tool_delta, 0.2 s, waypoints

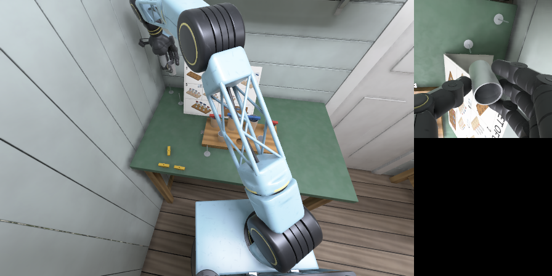R -191 501 827, 16 97 19, 8 -20 98, 35, tips 0 -27 175, 30 20 176, 0 31 179, -30 19 176. Base. Camera 745, 0 82 58, 100 0 0

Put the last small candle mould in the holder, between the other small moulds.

R493467482500500500485t500509497i500500500m500485496r500501500 B500500500
